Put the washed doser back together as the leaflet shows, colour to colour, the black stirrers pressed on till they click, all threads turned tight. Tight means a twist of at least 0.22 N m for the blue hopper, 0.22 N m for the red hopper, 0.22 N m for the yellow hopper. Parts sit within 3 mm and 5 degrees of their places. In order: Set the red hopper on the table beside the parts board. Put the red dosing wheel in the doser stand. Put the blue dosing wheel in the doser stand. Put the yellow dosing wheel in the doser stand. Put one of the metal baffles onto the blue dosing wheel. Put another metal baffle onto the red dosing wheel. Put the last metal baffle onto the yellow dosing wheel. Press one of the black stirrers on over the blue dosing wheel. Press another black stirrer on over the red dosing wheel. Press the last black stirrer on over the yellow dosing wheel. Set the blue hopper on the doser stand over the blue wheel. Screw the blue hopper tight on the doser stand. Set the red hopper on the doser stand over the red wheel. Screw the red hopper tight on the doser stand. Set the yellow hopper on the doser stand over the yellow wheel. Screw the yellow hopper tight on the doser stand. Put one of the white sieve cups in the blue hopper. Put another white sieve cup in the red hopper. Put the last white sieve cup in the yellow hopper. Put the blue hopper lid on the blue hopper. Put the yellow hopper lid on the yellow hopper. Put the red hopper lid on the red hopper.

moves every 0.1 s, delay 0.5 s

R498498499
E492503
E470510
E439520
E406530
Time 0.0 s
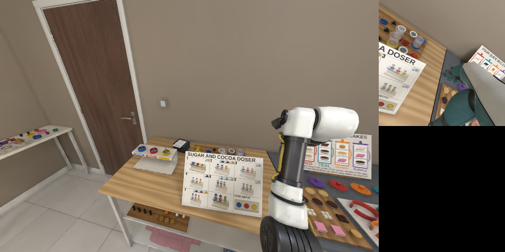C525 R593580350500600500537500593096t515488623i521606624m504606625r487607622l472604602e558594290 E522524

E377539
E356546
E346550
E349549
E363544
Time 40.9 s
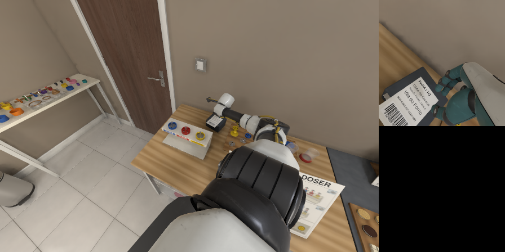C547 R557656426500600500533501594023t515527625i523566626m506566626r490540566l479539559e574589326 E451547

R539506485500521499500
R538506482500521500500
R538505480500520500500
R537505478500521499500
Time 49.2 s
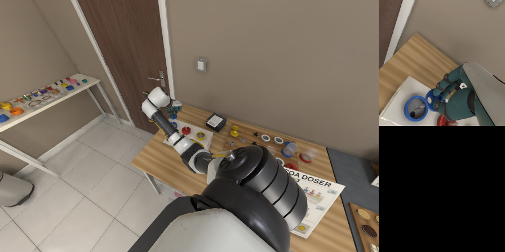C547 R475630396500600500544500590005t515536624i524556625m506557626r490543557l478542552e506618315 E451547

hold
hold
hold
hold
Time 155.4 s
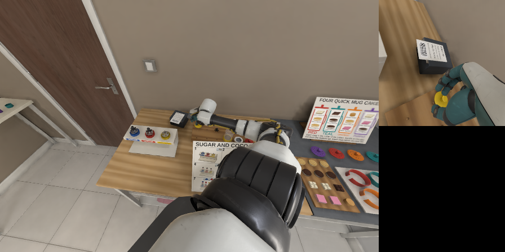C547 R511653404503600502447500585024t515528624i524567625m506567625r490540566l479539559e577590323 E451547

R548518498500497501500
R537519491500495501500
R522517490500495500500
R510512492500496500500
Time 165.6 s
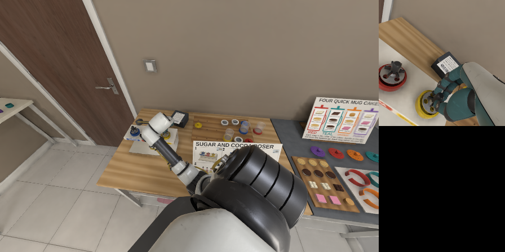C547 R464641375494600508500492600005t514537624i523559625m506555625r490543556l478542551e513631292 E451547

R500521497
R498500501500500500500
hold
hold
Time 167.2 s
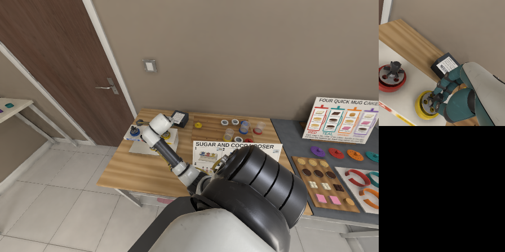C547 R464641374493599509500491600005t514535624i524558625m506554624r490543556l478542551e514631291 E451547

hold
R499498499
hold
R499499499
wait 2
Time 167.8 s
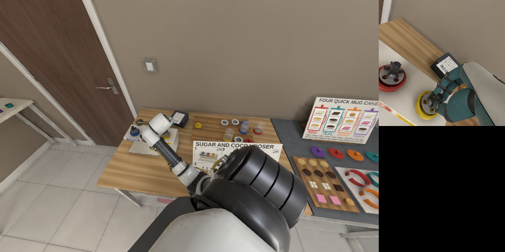C547 R464641374494599509500491600006t514535624i524558625m506554624r490543556l478542551e514631291 E451547

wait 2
Rt501506498i499498499m500498499
Rt500499500i500499500m500499500
Rt500498500i500502500m500502500
Rt500496500i500504500m500505500
Rt500494500i500507500m500510500r500499502l500499501
Rt501494500i500507500m500511500r500498506l501498505
R500498499i500503501m500507501r500499504l500499503
Rr500498504l501498505
R500493500r500499505l501499504
R499485500501500500500i500499500m501500501
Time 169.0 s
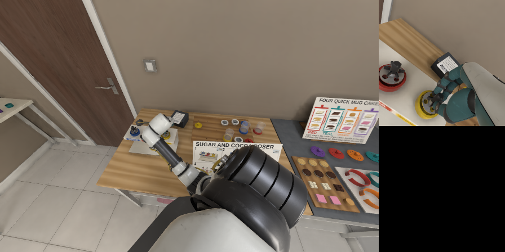C547 R464641374493599509500491600009t514534624i524560625m506556624r490543556l478542551e514631291 E451547

R501476500r500501503
R505472499500501500500m500499500r500500502l500500501
R517471497500502500500t500488501i500513500m500512500l500500501
R533474495500504500500t500477501i500524500m500524500r500500501
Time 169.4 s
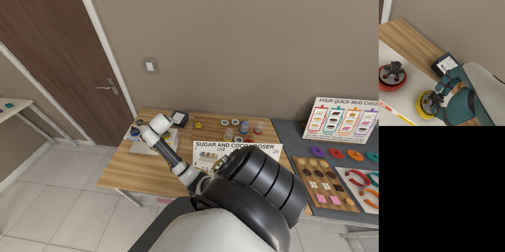C547 R464641374493599509500491600023t515528624i524566626m506566625r490541560l478540555e514631291 E451547

R548481494499506501500
R556488495499507501500m500513499
R556493498499509500500t500495499
R550496502499510500500
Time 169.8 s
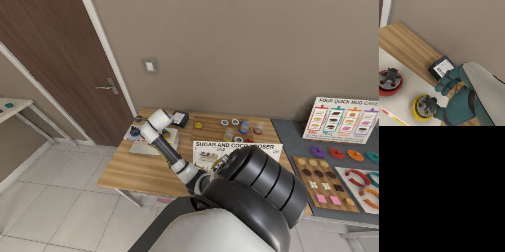C547 R465634375493599510501490600023t515528624i524565626m507566626r490540565l479539559e512630294 E451547

R544498507498512500500
R539501513498515500500
R537502519498518501500
R535504526498519501500
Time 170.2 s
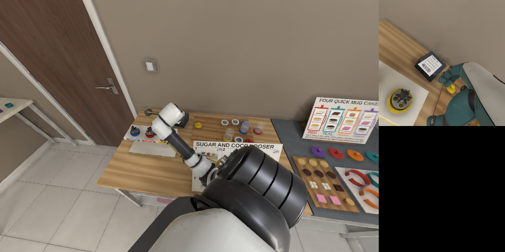C547 R478627374493599509507491599065t515507625i524588626m507588626r490540566l479539559e531629301 E451547

R535505531498520501500
R536507536498521501500
R536507538498521501500
R539508539498521501500
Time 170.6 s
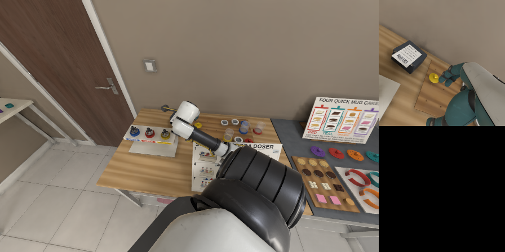C547 R499626376494599509524493597069t515505624i524589626m507589625r490540566l479539559e561614313 E451547

R541509537498521501500
R546511534499520500500
R548513530499519500500
R551513527499518500500
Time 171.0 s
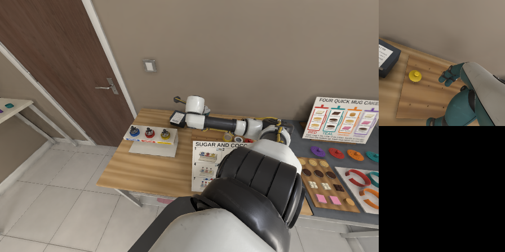C547 R514629388495600507549496587069t515505624i524589626m507589625r490540566l479539559e577585326 E451547

R552514524499517500500
R554513521499516499500
R555512519499515499500
R557510516499513499500
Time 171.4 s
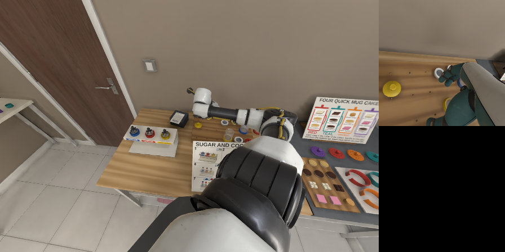C547 R530634403495600506571500570069t515505624i524589626m507589625r490540566l479539559e577580329 E451547

R557510512499511499500
R559510507499510499500
R559511501499509499500
R558512495500507499500
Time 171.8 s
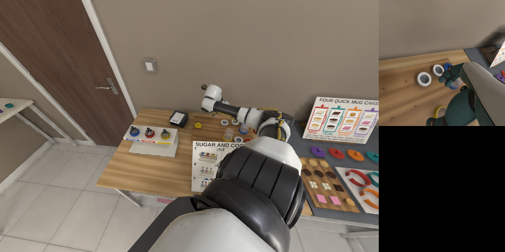C547 R551639414496600505586501551069t515505624i524589626m507589625r490540566l479539559e575583329 E451547

R556514490500506499500
R550517486500503499500
R540518483499499499500
R526517485499496498500
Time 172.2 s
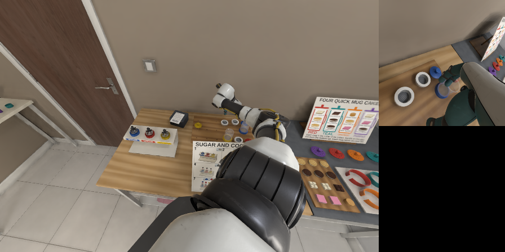C547 R574644420497600503593502536069t515505624i524589626m507589625r490540566l479539559e573584330 E451547

R513513488500495498500
R503509492500496499500
R499503495499497499500
R498500497
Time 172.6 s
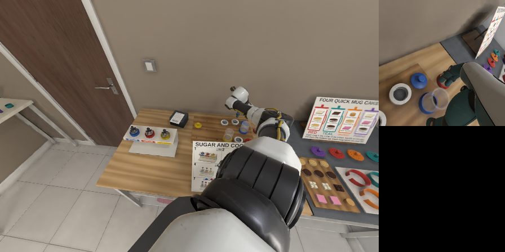C547 R596651418497600502596502528069t515505624i524589626m507589625r490540566l479539559e575582329 E451547

hold
hold
hold
hold
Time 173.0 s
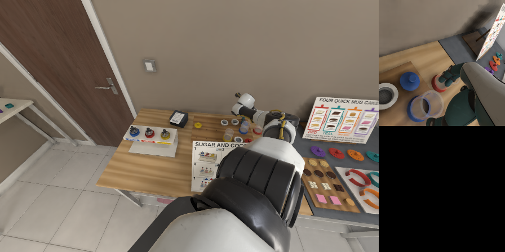C547 R603657415499600501594500533069t515505624i524589626m507589625r490540566l479539559e578582326 E451547

hold
R498496496
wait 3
R498497497
R498499496
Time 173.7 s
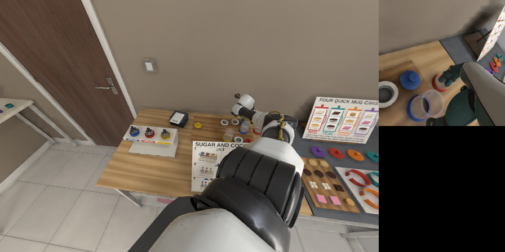C547 R603658415500600500594500535069t515505624i524589626m507589625r490540566l479539559e578583326 E451547

R499501496
R500505496
R499509496
R498514497
R499517497
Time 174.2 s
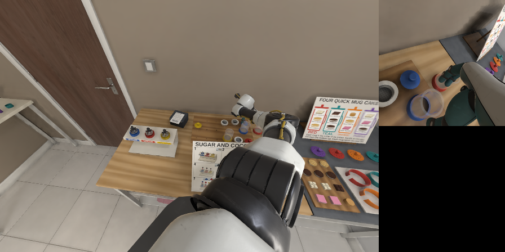C547 R603658414500600500594500535069t515505624i524589626m507589625r490540566l479539559e578582326 E451547

R499517497
R498514497t500507500i500495500m500494500
R497508498t500512500i500489500m500488500
R498504498t500506500i500489500
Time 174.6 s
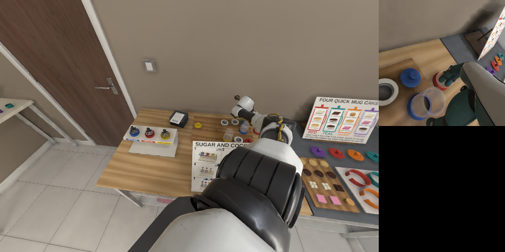C547 R603661414499600500594500535069t515505624i524589626m507589625r490540566l479539559e577585326 E451547

Rt500504500i500496500m500495500
Rt500501500m499500500
Rt501517498i499494499m500494499r500500499l500500499
R498498497t502531494i499486498m500486497r500500497l500500497
